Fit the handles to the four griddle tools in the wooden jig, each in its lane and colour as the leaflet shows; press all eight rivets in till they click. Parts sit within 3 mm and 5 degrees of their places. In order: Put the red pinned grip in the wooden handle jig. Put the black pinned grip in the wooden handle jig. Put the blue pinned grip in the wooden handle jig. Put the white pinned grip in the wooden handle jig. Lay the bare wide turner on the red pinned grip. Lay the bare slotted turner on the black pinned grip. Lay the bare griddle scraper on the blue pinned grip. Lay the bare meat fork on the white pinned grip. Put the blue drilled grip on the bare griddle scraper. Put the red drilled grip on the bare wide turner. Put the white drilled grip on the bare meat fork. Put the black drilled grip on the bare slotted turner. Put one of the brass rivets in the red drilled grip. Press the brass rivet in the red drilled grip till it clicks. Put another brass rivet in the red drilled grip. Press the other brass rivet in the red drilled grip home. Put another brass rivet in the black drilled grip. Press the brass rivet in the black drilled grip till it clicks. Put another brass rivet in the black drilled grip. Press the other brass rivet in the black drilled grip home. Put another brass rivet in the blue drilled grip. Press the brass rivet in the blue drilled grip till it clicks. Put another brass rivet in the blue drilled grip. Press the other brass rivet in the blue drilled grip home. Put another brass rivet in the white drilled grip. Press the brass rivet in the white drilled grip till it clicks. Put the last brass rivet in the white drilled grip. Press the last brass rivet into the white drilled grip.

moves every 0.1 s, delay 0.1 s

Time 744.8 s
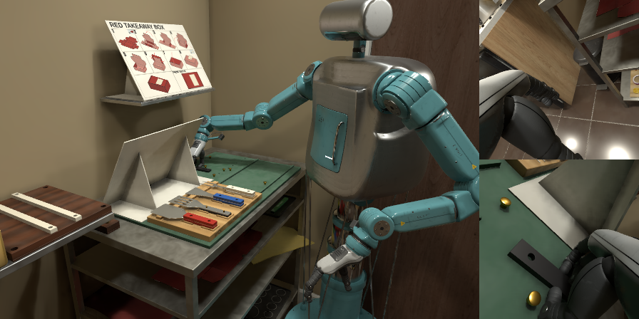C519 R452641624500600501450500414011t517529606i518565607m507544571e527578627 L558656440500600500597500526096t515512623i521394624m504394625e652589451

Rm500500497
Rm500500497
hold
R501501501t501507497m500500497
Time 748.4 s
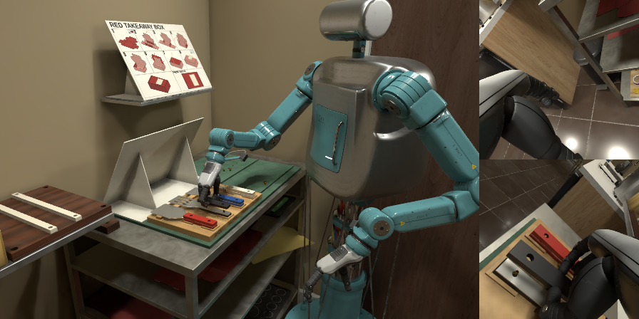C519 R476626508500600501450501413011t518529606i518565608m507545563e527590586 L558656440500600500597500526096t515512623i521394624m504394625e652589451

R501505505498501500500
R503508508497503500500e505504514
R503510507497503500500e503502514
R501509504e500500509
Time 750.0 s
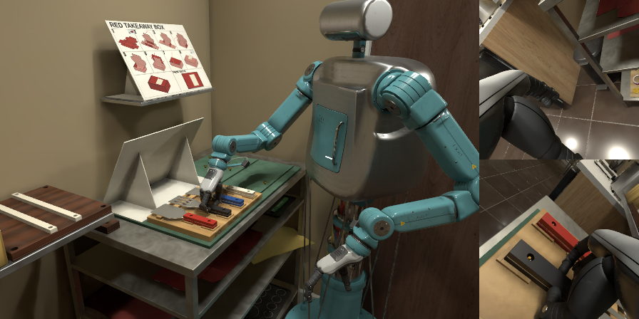C519 R477633510500600498447499415012t518528606i518566608m507545563e529591591 L558656440500600500597500526096t515512623i521394624m504394625e652589451

Rt500497500i500502500
Rt499496500i499504500
Rm500499503
Rm500499507
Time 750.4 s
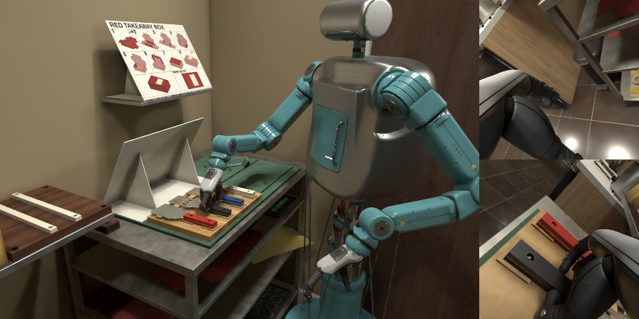C519 R477633510500600498447499415017t517524606i518569608m507545563e529591591 L558656440500600500597500526096t515512623i521394624m504394625e652589451

Rm500498507
Rm499500506
Rm499500505
hold
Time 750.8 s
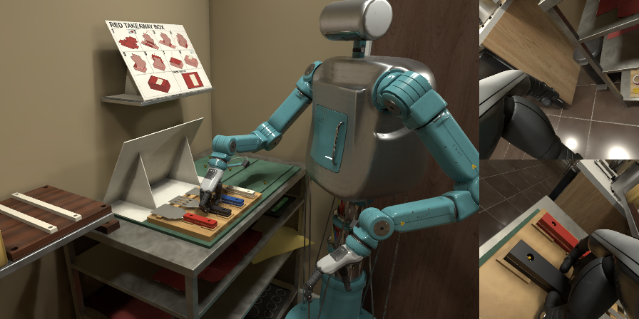C519 R477633510500600498447499415018t517523606i517570608m507543570e529591591 L558656440500600500597500526096t515512623i521394624m504394625e652589451

hold
R503487503
R506474509t500503500i500497500
R514472521499499500500t500502500i500499500
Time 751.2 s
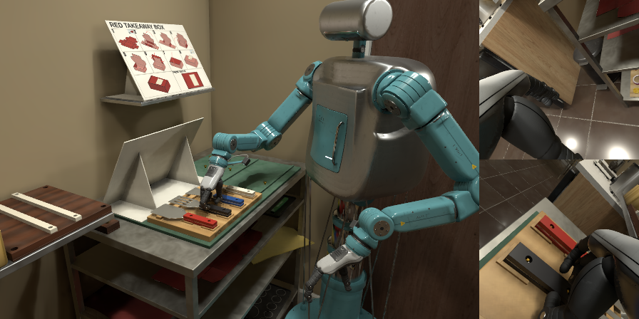C519 R478629511500600498447498415019t517523606i517570608m506543574e529591592 L558656440500600500597500526096t515512623i521394624m504394625e652589451

R523478533499497500500t500504499i500496499m500500499
R528488541499496500500t500502500i500499500m500500501
R530496544500495500500t500502499i500497499m501500500
R532500546500495500500t500500501i500499500m500500501
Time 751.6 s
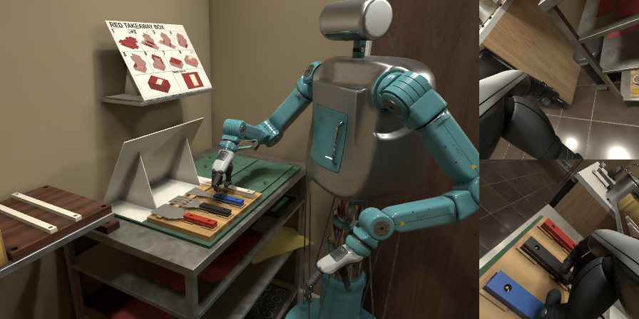C519 R487621526499600497451496413014t517527606i517567607m506543574e532592606 L558656440500600500597500526096t515512623i521394624m504394625e652589451

R532501546499495500500t501500500i500498500
R532501546499495500500t501504499i501495499m500500498
R532501546499495500500t500501500i500501500m500501500
R531501546499495500500
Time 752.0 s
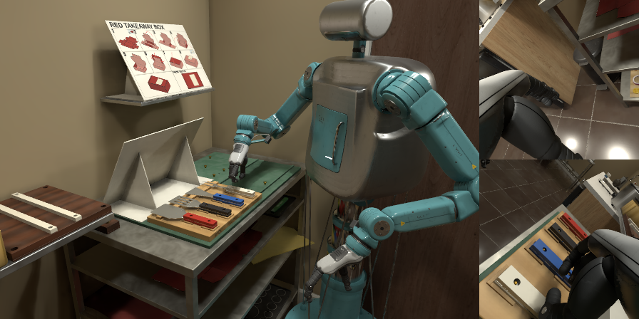C519 R501621545498600495457495410010t518529606i518564607m506543573e543590629 L558656440500600500597500526096t515512623i521394624m504394625e652589451

R529501542499495500500t500498501
R518500526m500500501
R507500509
hold
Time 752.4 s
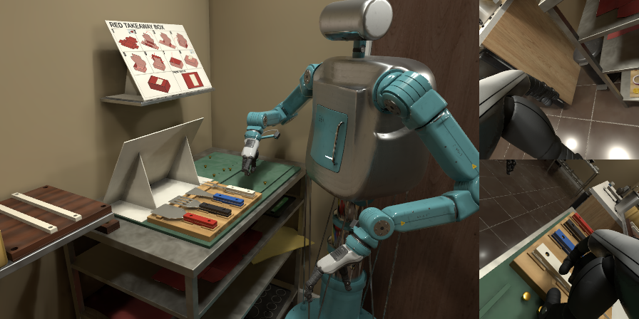C519 R510621560497600494462493408013t517527607i517567607m506544574e553578648 L559656440500600500597500526096t515512623i521394624m504394625e652589451

hold
hold
Re508513492
Re518525484
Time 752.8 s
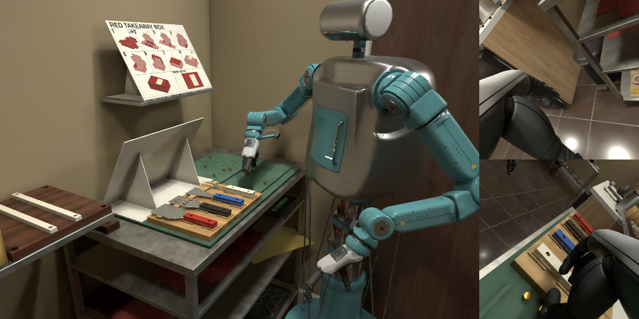C519 R510621560498600494462494408013t517527607i517567607m506544574e553578648 L558656440500600500597500526096t515512623i521394624m504394625e652589451

Re522530478
R500500500e522529475
Ri500499500e521528471
Re521527468
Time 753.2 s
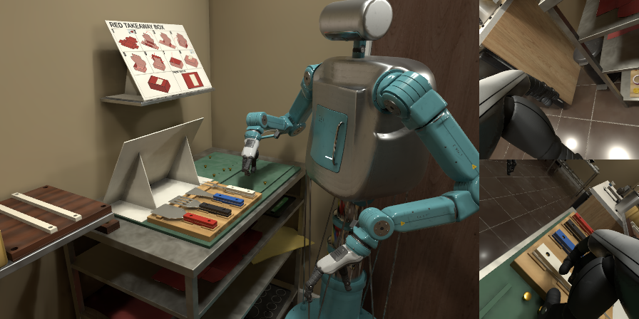C519 R510621559498600494462493408013t517527607i517567607m506544574e562590640 L558656440500600500597500526096t515512623i521394624m504394625e652589451

Re519526464
R500500500501500500500e518523462
Re516520459
Re515517457
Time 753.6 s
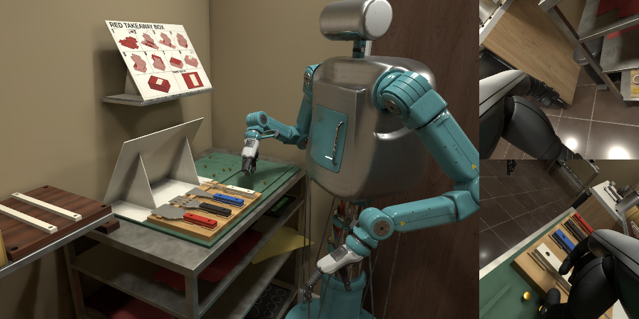C519 R510621560498600494462493408013t518527607i518566607m506544574e571600625 L558656440500600500597500526096t515512623i521394624m504394625e652589451

Re513515456
Re509510463
hold
hold
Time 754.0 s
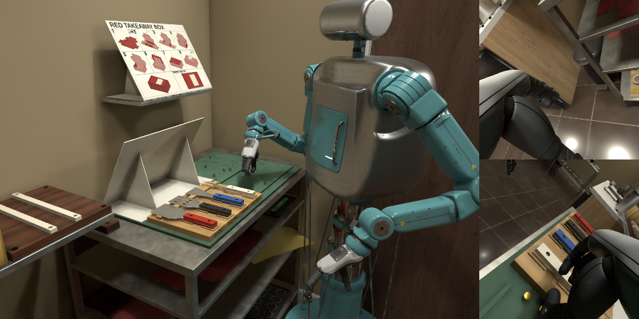C519 R510621559498600494462494408013t518527607i518566607m506544574e577607608 L558656440500600500597500526096t515512623i521394624m504394625e652589451

R502501504
R513505519500498500500e515494526
R524511534499497501500e532487540
R527520540499497501500e543484533
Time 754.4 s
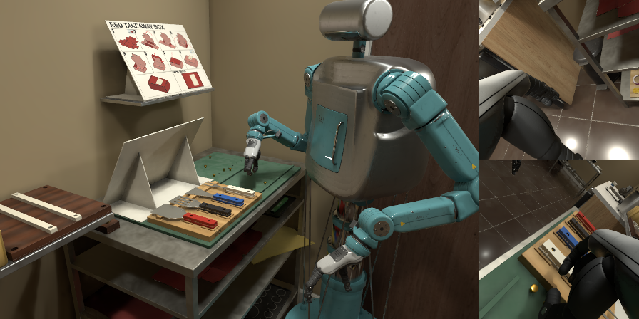C519 R514623565498600494464494407013t518527607i518566607m506544574e579606611 L558657440500600500597500526096t515512623i521394624m504394625e652589451

R525526537e543484521
R520526528500499500500e533487512
R514520520500499500500
R508511511
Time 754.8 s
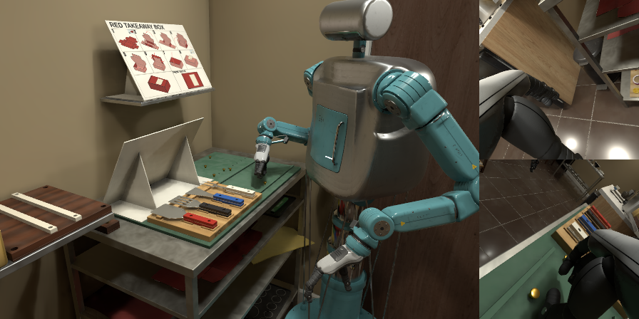C519 R524633579497600493466492406013t518527607i518566607m506544574e596599622 L558656440500600500597500526096t515512623i521394624m504394625e652589451

hold
hold
hold
R500500500
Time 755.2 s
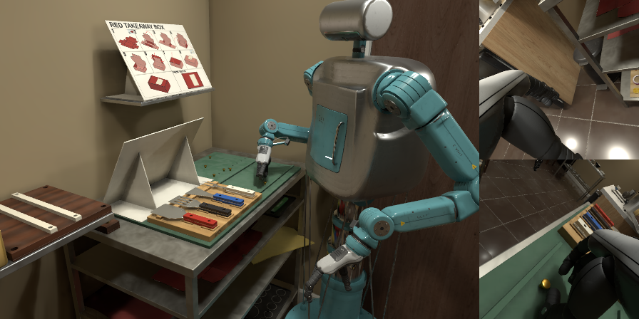C519 R525634581497600493466492406013t518527607i518566607m506544574e600598623 L558656440500600500597500526096t515512623i521394624m504394625e652589451

R500501500
R502505498
R503509497
R503510497
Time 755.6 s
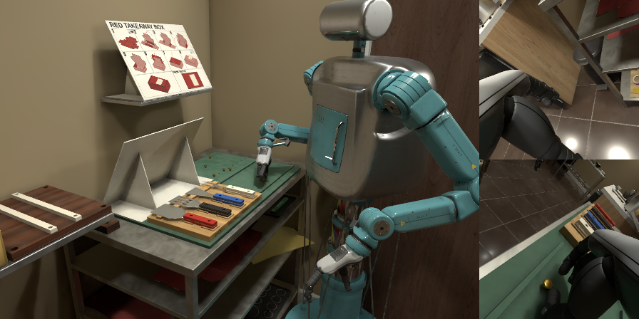C519 R525636580497600493466493406013t518527607i518566607m506544574e600598623 L558656440500600500597500526096t515512623i521394624m504394625e652589451

R501509499500499500500
R500506500
R500502500
hold
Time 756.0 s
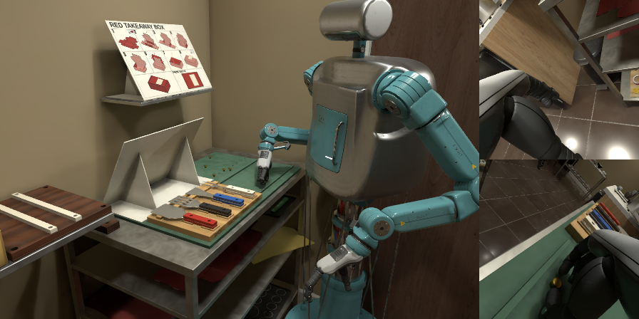C519 R526639580497600493467493406013t518527607i518566607m506544574e601598622 L558656440500600500597500526096t515512623i521394624m504394625e652589451

hold
R500501500
R499502500t500503500i500498501
Rt500505500i500495501
